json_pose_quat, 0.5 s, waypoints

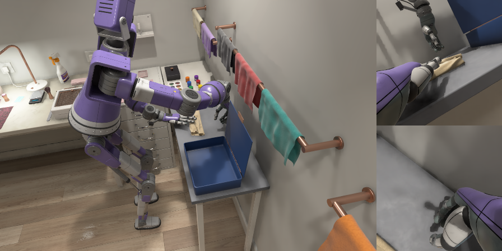R 530 -9 794, -50 0 -86, 86 9 -50, 22, tips 15 28 124, 21 65 126, 4 65 125, -13 65 122. L 322 63 690, 45 -22 -87, -88 7 -47, 28, tips 56 -104 75, 26 -140 101, 4 -153 102, -18 -145 98. Base. Camera 232 -1137 1757, 8 75 -65, 99 -16 -6
{"right": {"position": [0.530, -0.009, 0.794], "rotation": [0.191, -0.652, -0.712, 0.176], "gripper": 0.022, "thumb": [0.015, 0.028, 0.124], "index": [0.021, 0.065, 0.126], "middle": [0.004, 0.065, 0.125], "ring": [-0.013, 0.065, 0.122]}, "left": {"position": [0.322, 0.063, 0.690], "rotation": [0.099, -0.637, 0.726, -0.240], "gripper": 0.028, "thumb": [0.056, -0.104, 0.075], "index": [0.026, -0.140, 0.101], "middle": [0.004, -0.153, 0.102], "ring": [-0.018, -0.145, 0.098]}, "base": [0.000, 0.000, 0.000]}

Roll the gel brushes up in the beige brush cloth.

{"right": {"position": [0.530, -0.010, 0.794], "thumb": [0.015, 0.027, 0.125]}, "left": {"position": [0.324, 0.063, 0.683], "thumb": [0.056, -0.104, 0.074], "index": [0.027, -0.143, 0.097], "ring": [-0.017, -0.145, 0.097]}}
